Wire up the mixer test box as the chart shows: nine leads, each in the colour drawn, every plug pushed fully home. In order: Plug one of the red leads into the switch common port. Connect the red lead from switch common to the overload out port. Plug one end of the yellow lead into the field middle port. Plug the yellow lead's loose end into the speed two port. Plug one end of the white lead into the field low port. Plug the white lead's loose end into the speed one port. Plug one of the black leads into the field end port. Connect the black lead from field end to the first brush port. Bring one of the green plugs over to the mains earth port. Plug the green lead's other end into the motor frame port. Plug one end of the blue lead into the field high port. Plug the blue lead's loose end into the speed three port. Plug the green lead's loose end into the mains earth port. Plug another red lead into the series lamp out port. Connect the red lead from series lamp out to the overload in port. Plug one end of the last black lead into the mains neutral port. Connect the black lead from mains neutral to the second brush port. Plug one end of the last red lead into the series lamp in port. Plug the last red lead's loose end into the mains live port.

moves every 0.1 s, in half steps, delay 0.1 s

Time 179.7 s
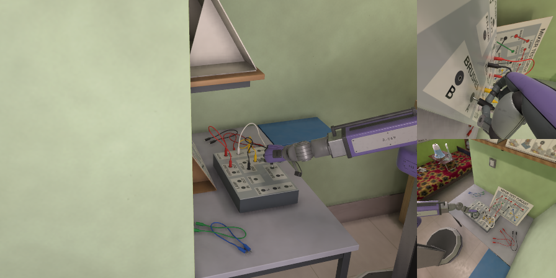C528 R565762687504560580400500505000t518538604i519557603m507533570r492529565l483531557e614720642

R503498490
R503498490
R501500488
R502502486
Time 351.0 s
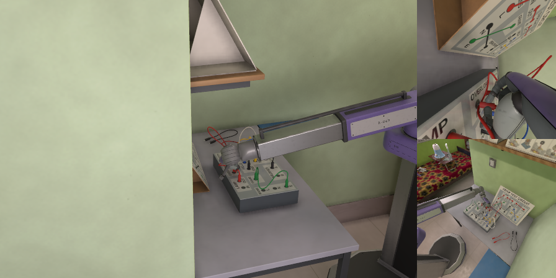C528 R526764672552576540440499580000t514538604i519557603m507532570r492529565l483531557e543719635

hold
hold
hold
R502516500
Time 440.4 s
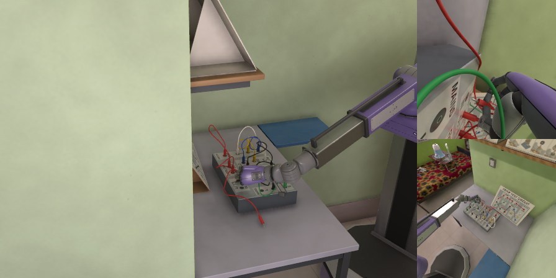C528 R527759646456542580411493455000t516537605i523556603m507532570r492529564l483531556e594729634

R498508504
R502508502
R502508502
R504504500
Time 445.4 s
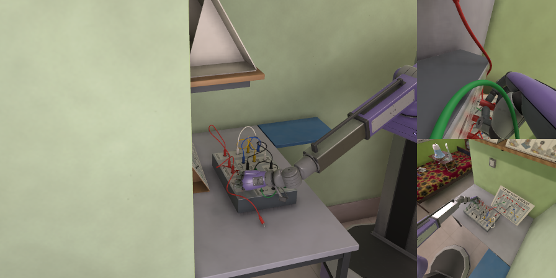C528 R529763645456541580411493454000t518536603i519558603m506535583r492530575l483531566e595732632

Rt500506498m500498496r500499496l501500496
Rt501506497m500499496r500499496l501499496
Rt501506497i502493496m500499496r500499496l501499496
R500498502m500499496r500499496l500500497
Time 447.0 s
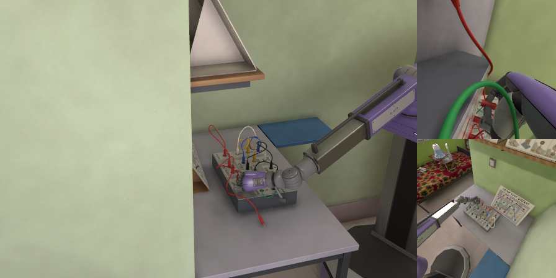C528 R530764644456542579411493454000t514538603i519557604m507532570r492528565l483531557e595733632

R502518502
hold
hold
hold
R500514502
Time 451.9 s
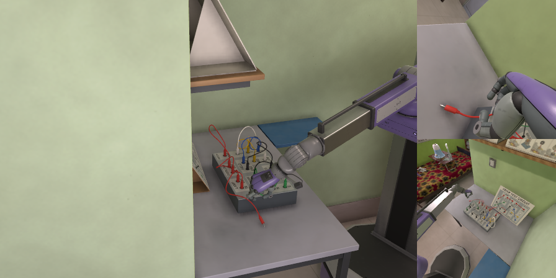C528 R546762609490594533406502466009t518528604i517568606m506536586r491531579l482532571e595709621

R512556499500484498500
R508542501500488498500
R506522501
hold
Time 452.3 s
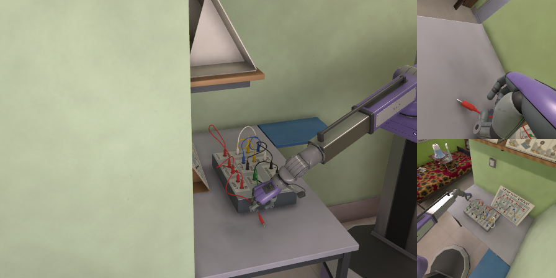C528 R547772609488594533410504457009t518528604i517568606m506536586r491531579l482532571e596717622

R502500502
hold
hold
R500510502500496500500
R500524502500494500500
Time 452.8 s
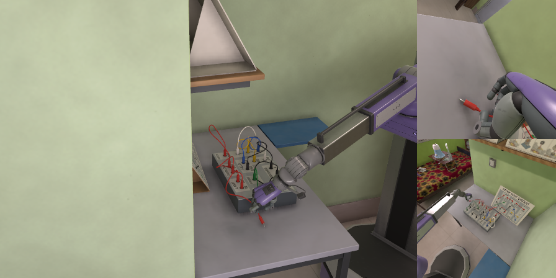C528 R547773609488594533410504457009t518528604i517568606m506536586r491531579l482532571e596718623

R500536504500494500500
R500542504498494500500
R500540504498494500500
R500532502
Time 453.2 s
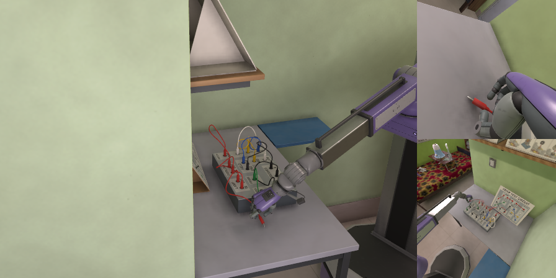C528 R547782609487594532412504452009t518528604i517568606m506536586r491531579l482532571e596725624

R500524502
R502516502
hold
hold
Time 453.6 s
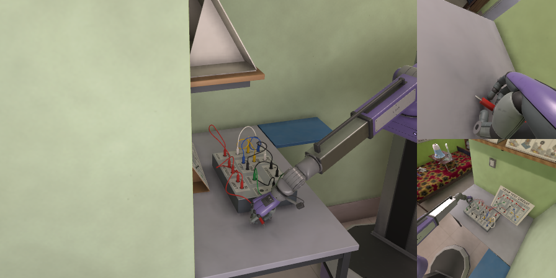C528 R547785609487594531412503452009t518528604i517568605m506536586r491531579l482532571e596728624

Rt500501500i500498500
Rt500504500i501495500
Rt500504500
Rt500504500i501495499
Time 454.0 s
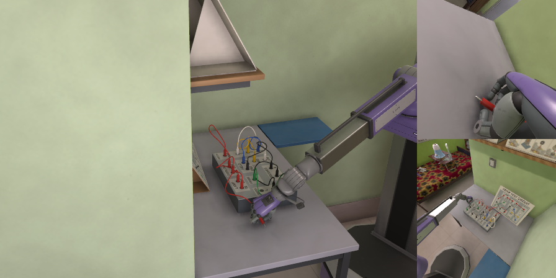C528 R547785609487594531412503452003t518532604i518563605m506536586r491531579l482532571e596728624

Ri501495499
Ri501495499
Rt500502500i501495499
Rt500503500i500495499
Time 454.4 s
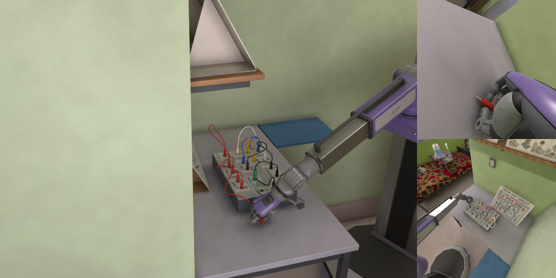C528 R547785609487594532412504452000t518534605i519558604m506536586r491531579l482532571e596728624

Rt500502500i499500500
Rt500501498i500498498r500500498l500500499
Rt501504497i501496497m500499496r500499496l501500497
Rt501505496i502494496m500498496l502499496
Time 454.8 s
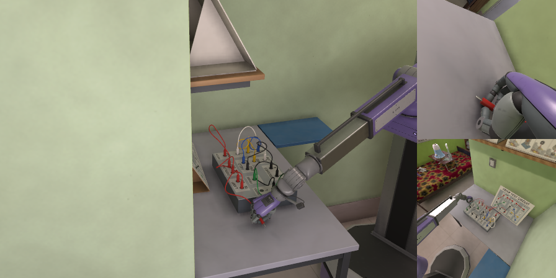C528 R547785609487594532412504452000t518535604i519557603m506536585r492531577l482532569e596728624

Ri501495497m500498496r500499496l502499496
Rt500505498i501493497m500498496r500499496l502499496
Rm500499496r500499496l501499496
Rm500499496r500499496l501499496
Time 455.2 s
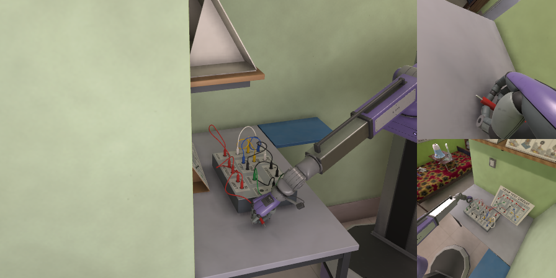C528 R547785609487594532412504452000t518537604i520557604m506533579r492530572l484530563e596728624

Ri501493496m500499496r500499496l501500497
Rm500499496r500499496l501500497
Rm500499496r500499496
Rm500499496r500499496l500500498
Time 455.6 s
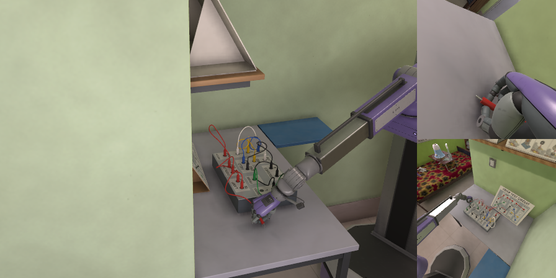C528 R547785609487594532412504452000t518537604i519557604m507532573r492528567l484530558e596728624

hold
Rm500500497r500500496l500501499
Rt500502499i501496498m500500499r500500499
Rt499500500i501500500m500500502r500500501l500500501
Rt500499500i500501500m500500502r500500502
hold
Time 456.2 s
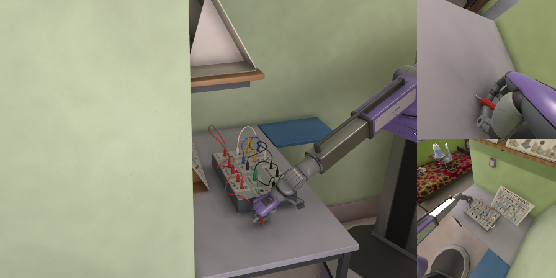C528 R547785609487594532412504452000t518536604i520558604m507532573r492528567l483530558e596728624

Rt500499500i499500500
Rt500498500i499501500
R500498502t500495500i499505501m500500501l501500501
Rt500494500i499506501m500502507r499501505l500501504
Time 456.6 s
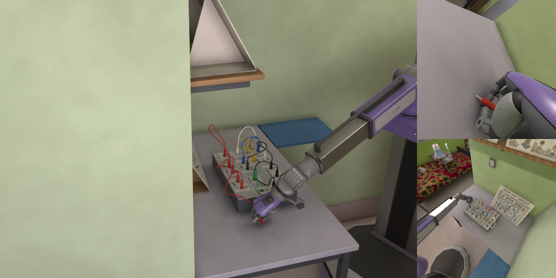C528 R547785609487594532412504452000t518534604i519559605m507532573r492528568l483530559e596728624

Rt500498499i499505500m500501506r499502505l500500505
Rt500501500m500501504r500501504l499502509
R500496500m500501503r500501503
R500490500m500501503r500501503
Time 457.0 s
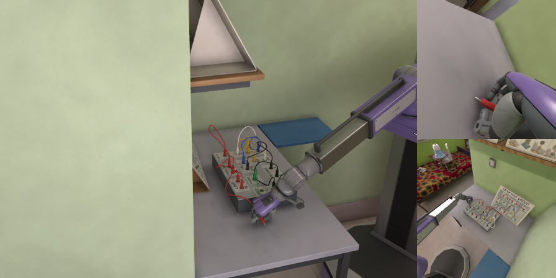C528 R547785609487594532412504452003t518531604i518565605m507533580r492530575l482531567e595728624

R502490502t499503500i500497500m499503507r499502503l500501504
Rt500505500i501496500
R502496502i501496500m500502504
Ri501495499
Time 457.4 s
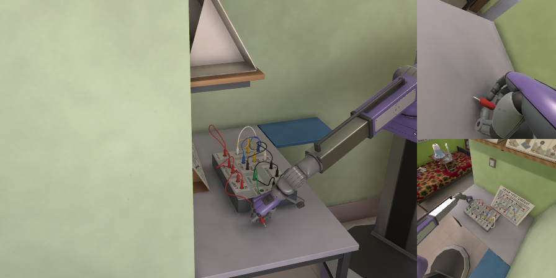C528 R547784609487594532412504452000t518535604i519562605m506536586r491532578l482532570e596727624

Ri501495499
R500498502t500500499i500499499
Rt500500498i500499499m500500499r500499499
Rt500503497i500497498m500498496r500499496l501500497
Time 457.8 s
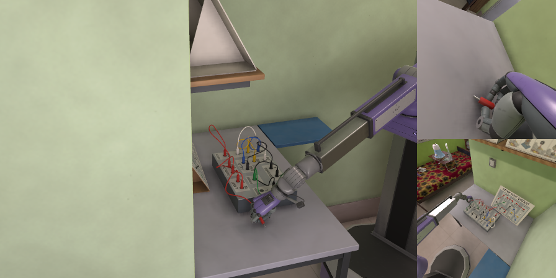C528 R547784609487594532412504452000t518535604i519559604m506536587r491532578l482532570e596727624

Rt501505497i501495497m500498496l502499496
Rm500498496r500499496
Rt500506498i501494497m500498496r500499496l502499496
Rm500499496r500499496l501499496
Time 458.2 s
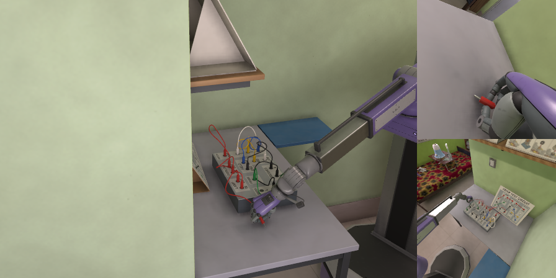C528 R547784609487594532412504452000t518537603i519558603m507534581r491530574l483531565e596727624

Rm500499496r500499496l501499496
Rm500499496r500499496l501499496
Rt501506497m500499496r500499496
Rm500499496r500499496l500500498
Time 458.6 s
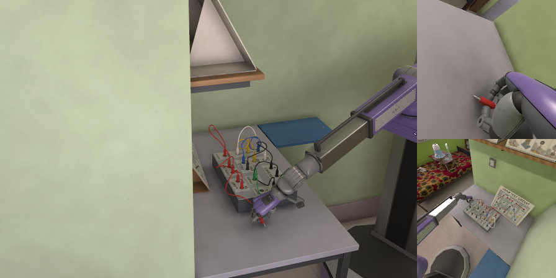C528 R547784609487594532412504452000t517537604i519558603m507533577r491529570l484530560e596727624

Rm500499496r500499496l500501499
hold
Rm500500497r500500496l500501499
Rt501504498i501496498r500500498
Rt500501499i500498499m500500501r501500500
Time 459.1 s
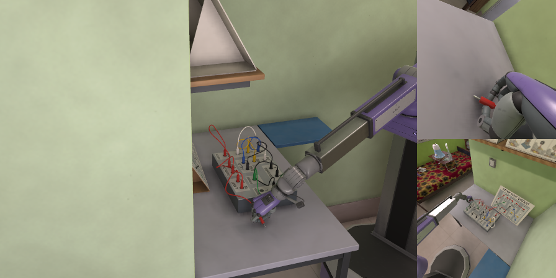C528 R547784609487594532412504452000t518537604i519558603m507532571r492528566l483531557e596727624

Rt500499500i500501500r500500502l500499501
Rr500500501
Rt500499500
Rt500499500i500501500
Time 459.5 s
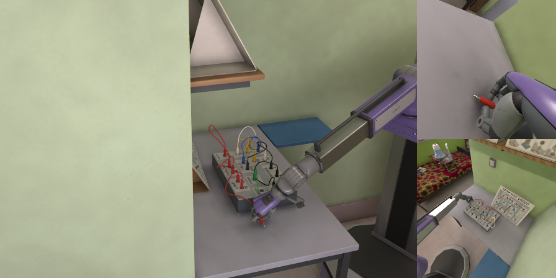C528 R547784609487594532412504452000t518536604i519559604m507532573r492528568l483530558e596727624

Rt500496501i499503500
Rt500495500i499504501
Rt500497500m500501502r500500502l500500502
Rm500502507r500502505l500501505
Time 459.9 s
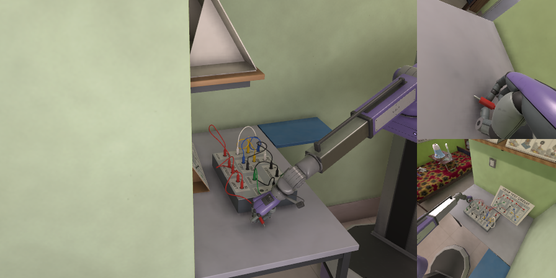C528 R547784609487594532412504452001t518531604i518563604m507532573r492528568l483530558e596727624

Rt500501500m500501505r500502506l499502506
R502492502m499503510r499502507l499502508
R502488502t499502500i500498500m499503509r499502506l500502509
Rt500505500i501495499l500501506
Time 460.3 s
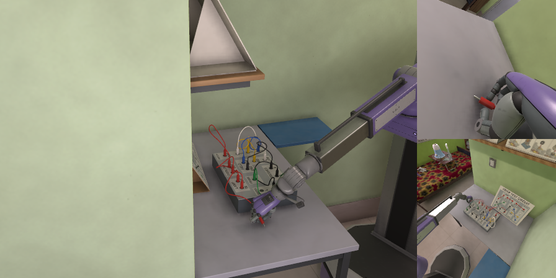C528 R547783609487594532412504452002t518532604i518563605m506535584r491531577l482532568e596726624

hold
Ri501495499m500501501
Rt500498499i500499499
Rt500501498i500497498m500500498r500499498l501500499
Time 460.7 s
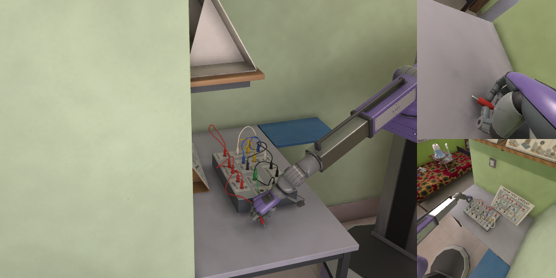C528 R547782609487594532412504452000t518535605i519559604m506536587r491532579l482532570e596726624

Rt501504497i501495497m500498496r500499496l501499496
R500496502t501505497m500498496l502499496
Rt500505497i501494497m500498496r500499496l502499496
Rt500506498m501498496r500499496l501499496
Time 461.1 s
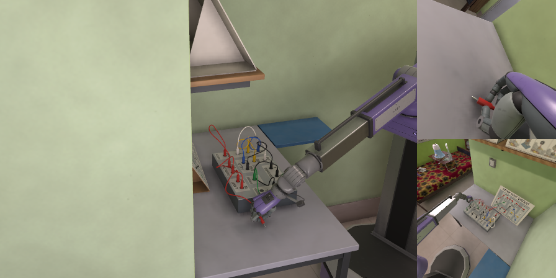C528 R547782609487594532412504452000t518536603i519558603m506534583r491531576l483531566e596726624

Rm501499496r500499496l501499496
Rm500499496r500499496l501499496
Rm500499496r500499496l501500497
Rm500499496r500499496l500500498
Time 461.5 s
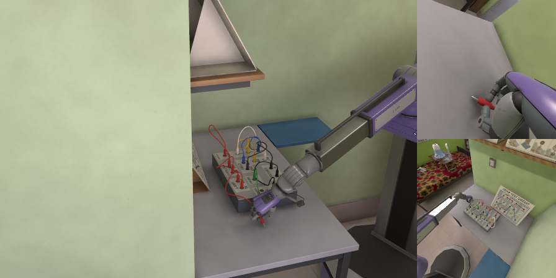C528 R547782609487594532412504452000t518537604i519558604m507533578r491529571l484530561e596726624

Rm500499496r500499496l500500498
Rm500499496r500500496l500501498
Rm500500497r500500496
hold
R502494502t501510494i502489494m500501499r500500497l500500501
R502486502t502516490i504484489l500500502
